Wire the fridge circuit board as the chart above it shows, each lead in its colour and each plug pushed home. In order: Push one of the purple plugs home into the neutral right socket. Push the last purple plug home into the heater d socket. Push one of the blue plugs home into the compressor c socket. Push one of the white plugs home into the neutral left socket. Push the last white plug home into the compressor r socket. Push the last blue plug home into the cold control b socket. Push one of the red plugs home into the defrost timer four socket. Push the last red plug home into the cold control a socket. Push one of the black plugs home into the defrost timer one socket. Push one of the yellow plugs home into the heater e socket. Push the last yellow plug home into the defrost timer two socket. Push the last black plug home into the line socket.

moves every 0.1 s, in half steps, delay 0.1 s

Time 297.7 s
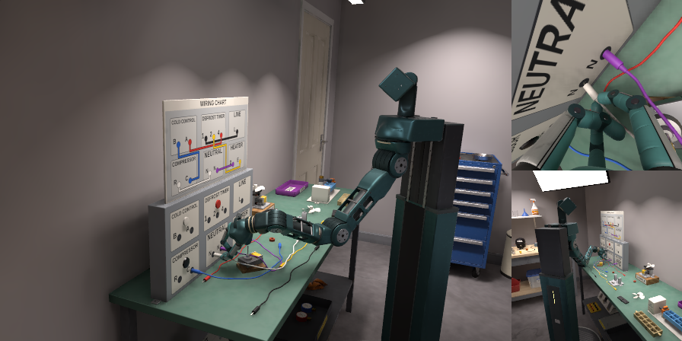C513 R475651580446582517579557476016t500529607i509505649m492505649e577632594

hold
Rt500500499
hold
hold
R498500501
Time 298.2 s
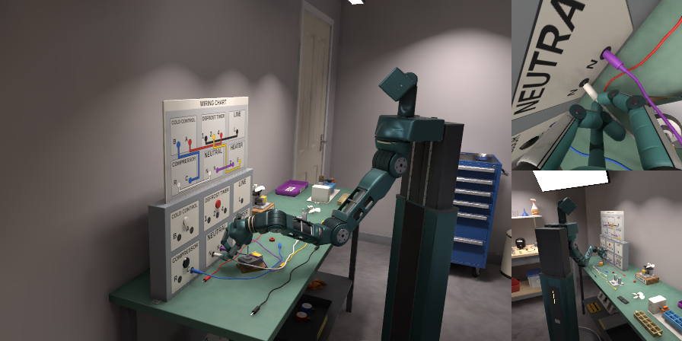C513 R475651580446582517579557476016t500529606i509505648m492504648e577632594

R496502502
R495504502
R490504507
R486502508
R483502512
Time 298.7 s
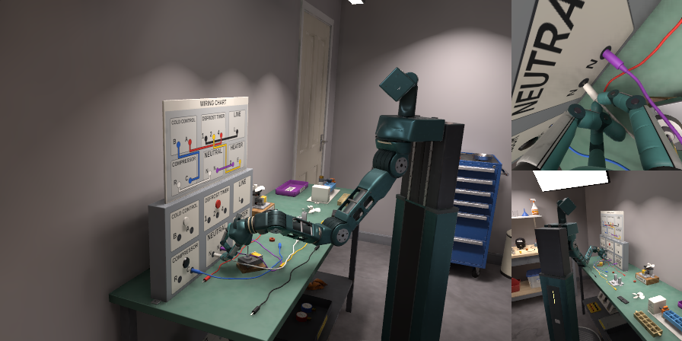C513 R475652580446583516579556476016t500529606i509505648m492504648e577632594

R480502515
R479502516
R480502513503500501500
hold
hold
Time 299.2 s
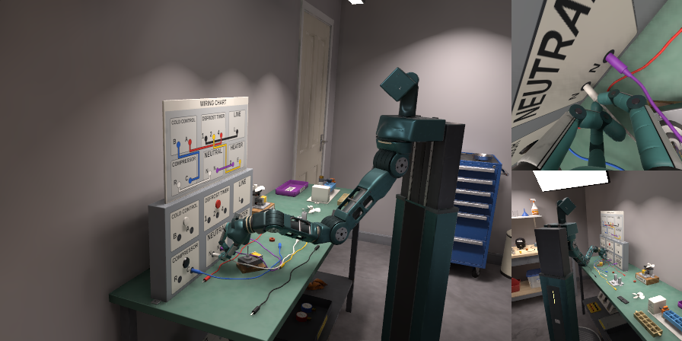C513 R473652581446583517579556476016t500529606i509505648m493504648e575631595

R495502504
R506502499
R505502498
hold
R504500498
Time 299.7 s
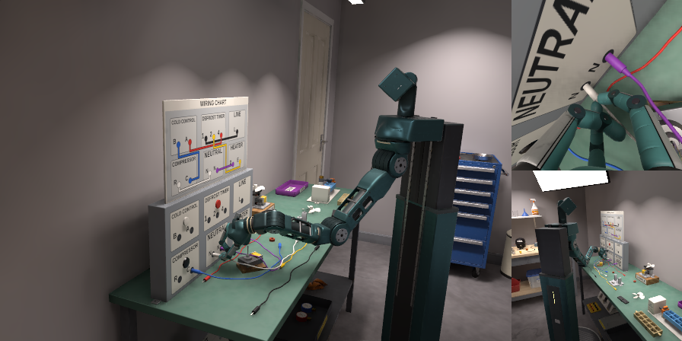C513 R474652581446582517579557476015t500529606i509505648m493504647e576632594

hold
Ri496498495m502499497
Ri511506498m489506498
hold
Rt500500501i511506498m489506498
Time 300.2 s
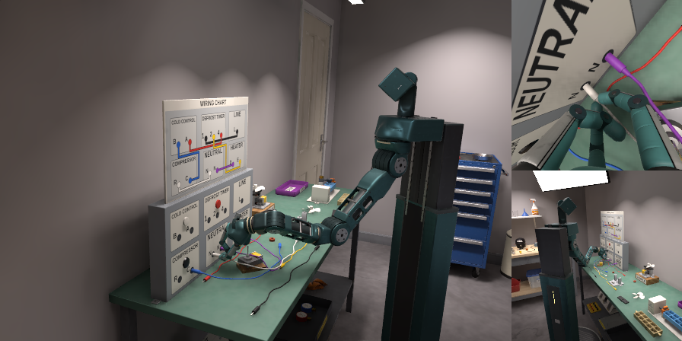C513 R474652580446582517579557476021t500529606i513507646m489506646e577632594

R502500499i507504503m491505504
Ri501500505m498501505
Ri495497504m503498504
Ri496498504m503498504
hold
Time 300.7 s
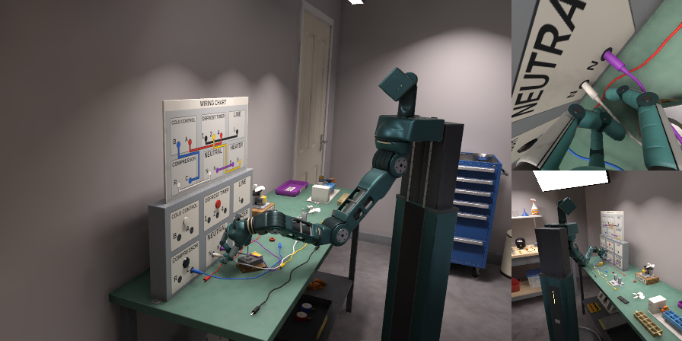C513 R474652580446582517579557477031t500529607i519511650m482510650e577632594

hold
hold
R507472497
R518444496498502501500
R532424514496506506500
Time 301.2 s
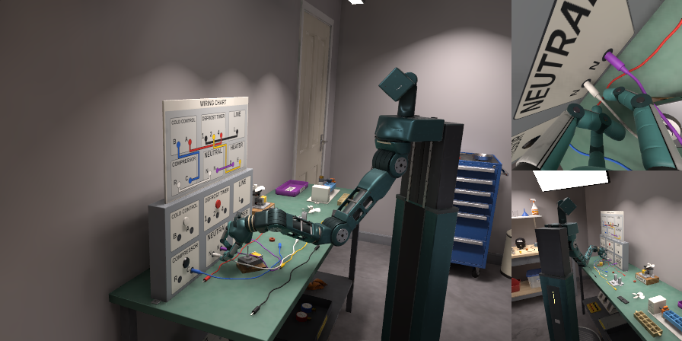C513 R475648580445582517579557476030t500529607i518510652m482510652e577632594

R546422539494510511500
R553436566492518517500
R557454589490522522500
R559464599490524522500
R560466601489526520500
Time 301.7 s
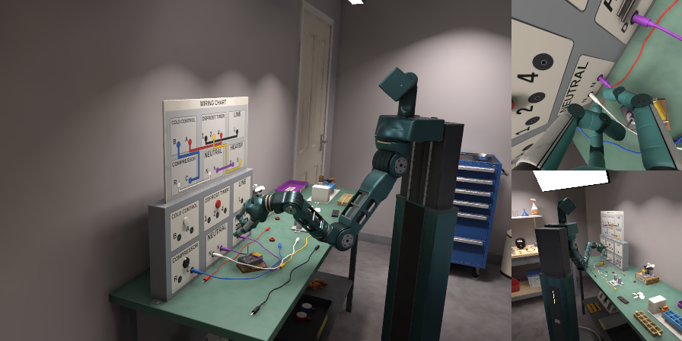C513 R488631595436575519565565462030t500529607i518510652m482510652e583638598

R560468601490528517500
R559468599490530517500
R557468599490530517500
R558468601490532517500
R557468599492532517500
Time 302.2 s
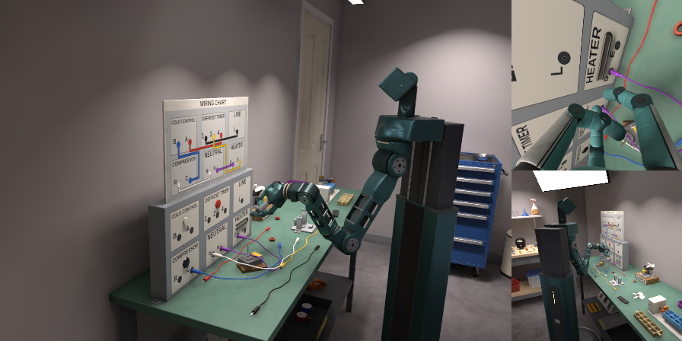C513 R506621625430565531538570439030t500529607i518510652m483510652e592647609

R557468599492534517500
R559468599492534517500
R558468597490534517500
R556468598490536517500
R556466598492538517500
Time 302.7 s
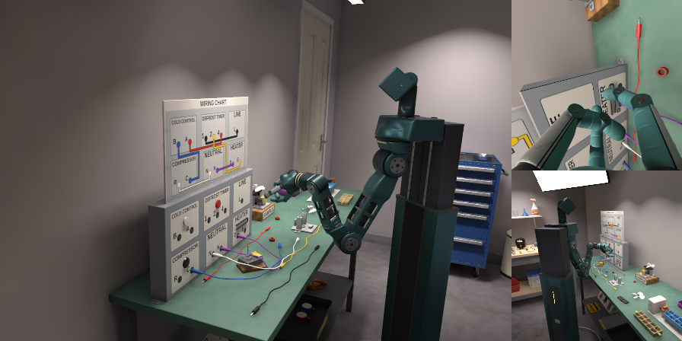C513 R521612652432557546506567426030t500529607i518510652m483510652e594648616

R556466598492540517500
R555468596492540517500
R555468596494540516500
R557466595493542514500
R557466595493542514500
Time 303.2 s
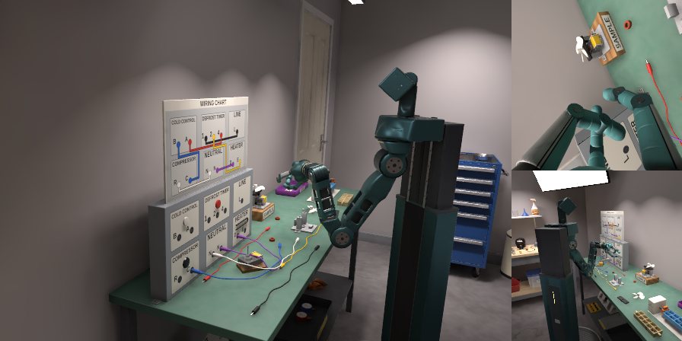C513 R537603679445552565468559426030t500529607i518510652m483510652e587645625

R557466595493542514500
R554468592494542511500
R550470585495540509500
R540478566496532506500
R526484543498522505500
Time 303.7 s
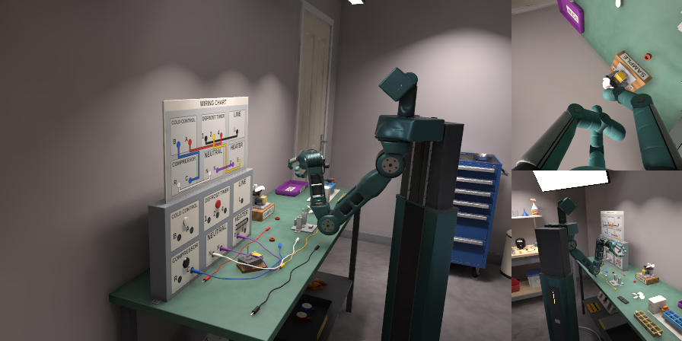C513 R551595702466551579438551440030t500529607i518510652m483510652e579637639

R513490520
hold
R500500500
hold
hold
B500500506
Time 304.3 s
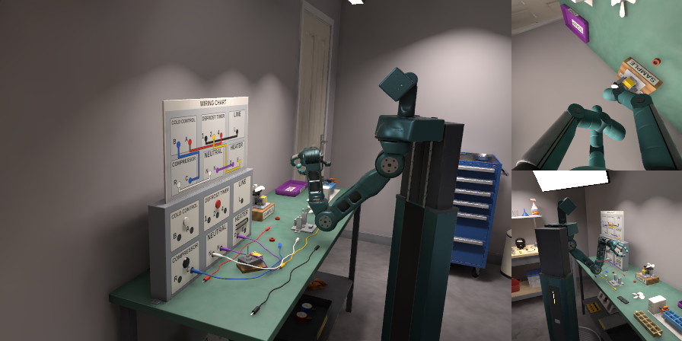C513 R553594705469551580435550443030t500529607i518510652m483510652e578636641

B500500516
B500500529
R498498496 B500500540
B500500550
R499500498 B500500559
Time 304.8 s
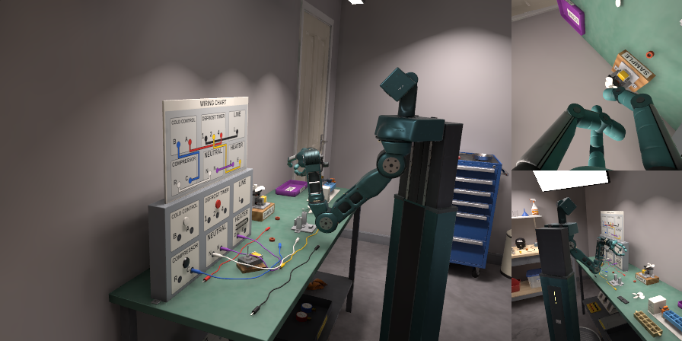C513 R546594695461551577441550437030t500529607i518510652m483510652e577636633

B500500566
R500500498 B500500572
B500500575
B500500577
B500500579
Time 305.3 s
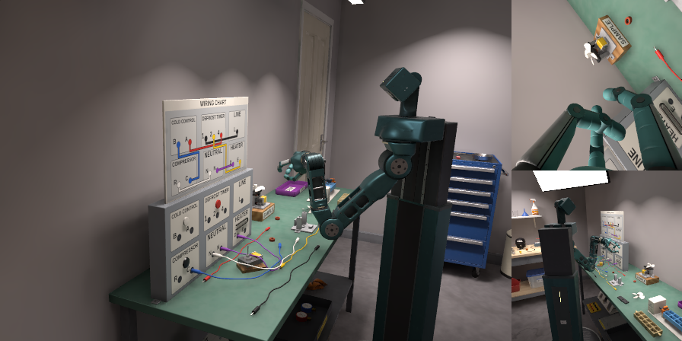C513 R532594666443551564459550424030t500529607i518510652m483510652e579636613

B500500578
B500500574
B500500569
B500500562
B500500554
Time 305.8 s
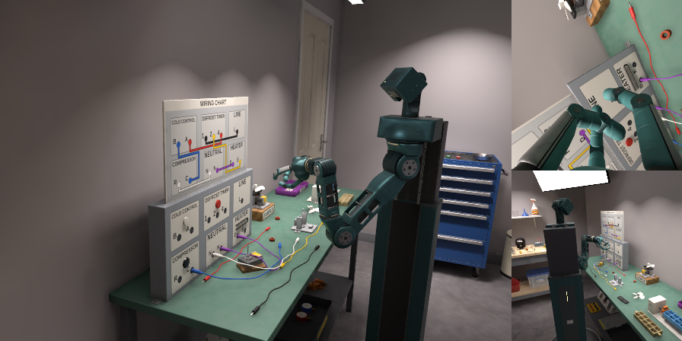C513 R527594632427551546482550415030t500529607i518510652m483510652e585636595

B500500544
R499500502 B500500534
B500500523
R501500503 B500500511
R501500503 B505500502
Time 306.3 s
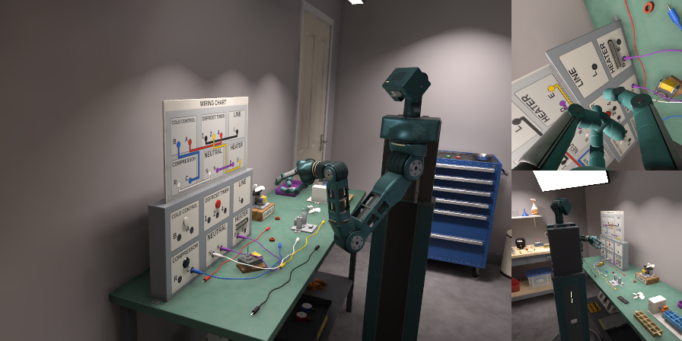C513 R527594616422551536493550414030t500529607i518510652m483510652e590636588

R499500502 B515500499
B528500499
B541500500
B552500500
B559500500
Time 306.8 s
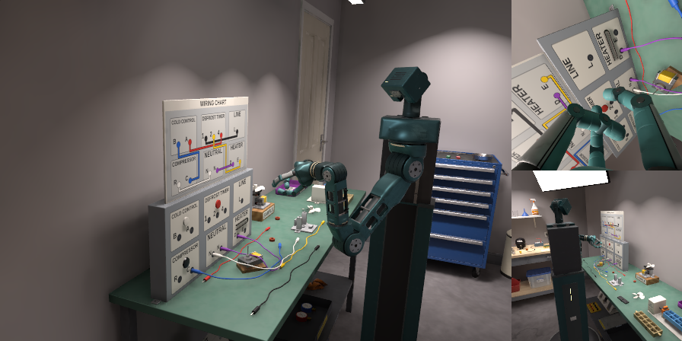C513 R522594604422551535493550413030t500529607i518510652m483510652e582636573

B562500500
B562500500
R501500503500502500500 B559500500
B554500500
R502498501500500500500 B545500501
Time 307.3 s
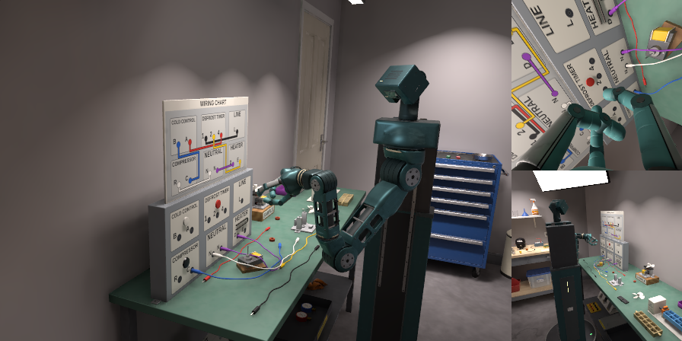C513 R507594574422551536493550414030t500529607i518510652m483510652e569636543

R501498503 B534500501
B521500500
hold
hold
hold
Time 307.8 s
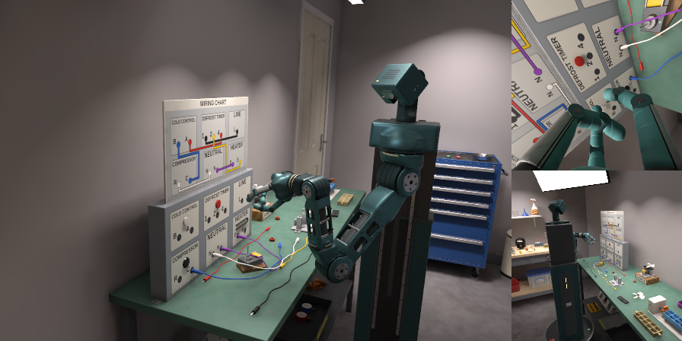C513 R502594562422551536493550414030t500529607i518510652m483510652e564636534

hold
hold
hold
hold
hold
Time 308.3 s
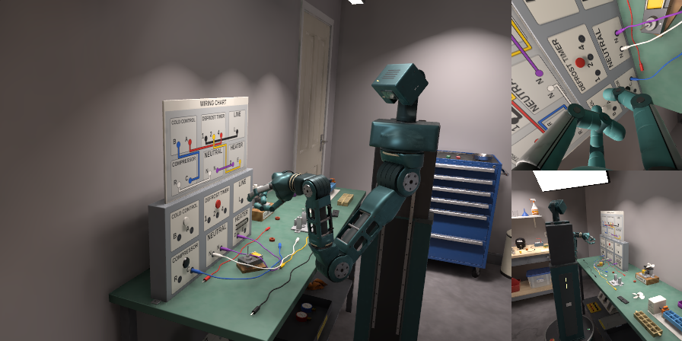C513 R502594562422551536493550414030t500529607i518510652m483510652e564636535

hold
hold
E497500
E479500
E448500
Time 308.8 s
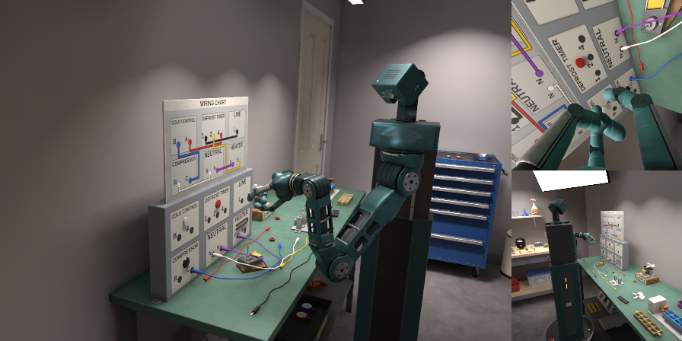C513 R502594563422551536493550414030t500529607i518510652m483510652e564636534

E415500
E394500
E391500
E409500
E442500
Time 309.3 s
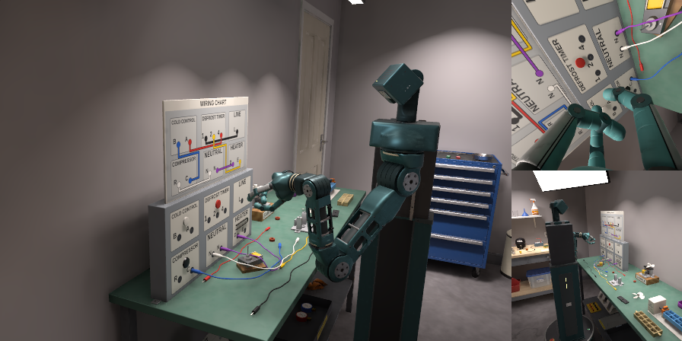C513 R502594563422551536493550414030t500529607i518510652m483510652e564636534

hold
hold
hold
hold
hold
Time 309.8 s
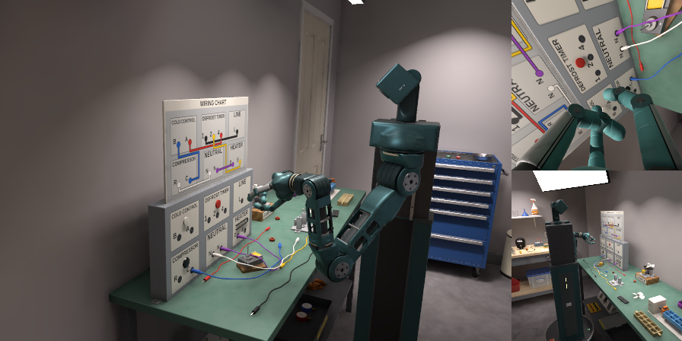C513 R502594563422551536493550414030t500529607i518510652m483510652e564636534

hold
R512512520501504498500
R522528542503508495500
R533542561502514493500
R541548574503518489500
R545552581504520484500
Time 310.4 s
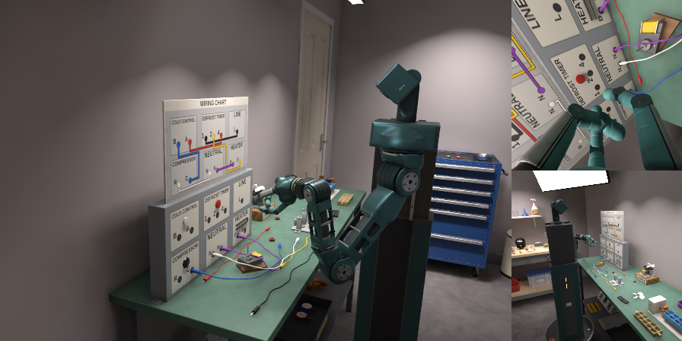C513 R509602575429554544488552416030t500529607i518510652m483510652e569642542

R545556583504522482500
R545556583505524480500
R545556583504524478500
R545554583504526476500
R545554583502526477500
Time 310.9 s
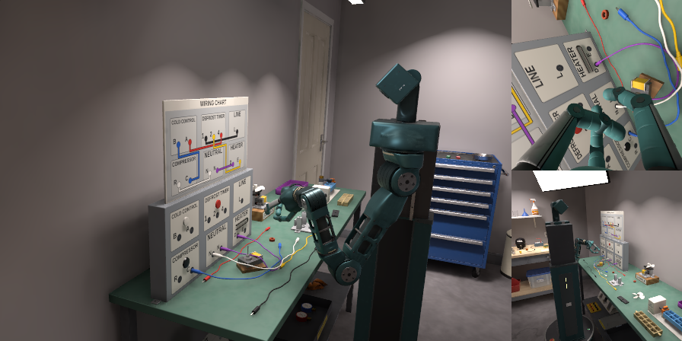C513 R522617598451564559481558421030t500529607i518510652m483510652e579648553

R543554584501528475500
R543556584500528471500
R545556583498528469500
R545556581496528470500
R545554583496530468500
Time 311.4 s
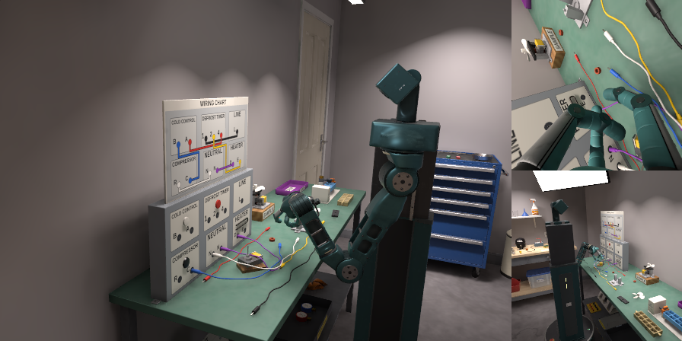C513 R535633621486573567477563426030t500529607i518510652m483510652e583650562

R545556581494530469500
R541558574492526471500
R533558561493520475500
R523552537496514485500
R511542518498508492500
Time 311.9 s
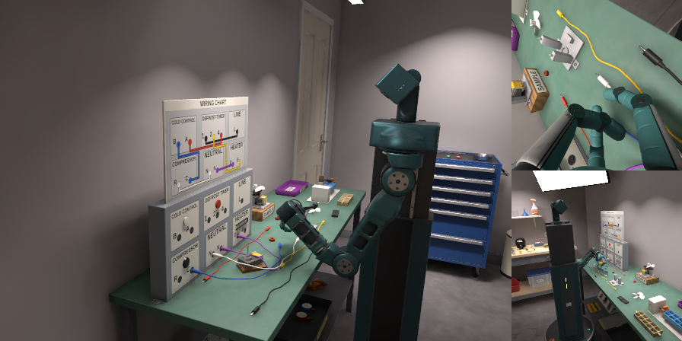C513 R546648639518577562477564427030t500529607i518510652m483510652e584650569

R505524505
hold
hold
hold
hold
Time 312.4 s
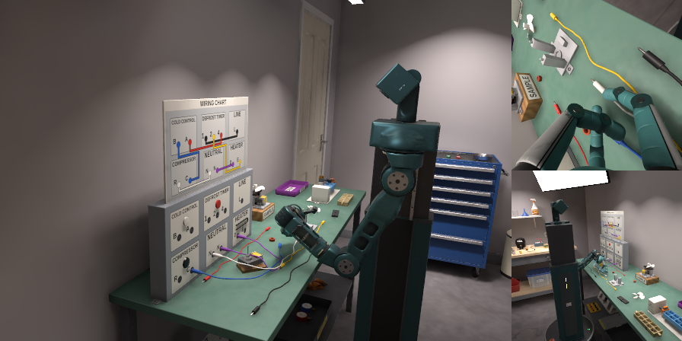C513 R546651639520576561477564427030t500529607i518510652m483510652e585650569

hold
R504508514
R508516529
R511522534
R510526528501502502500
R507530519
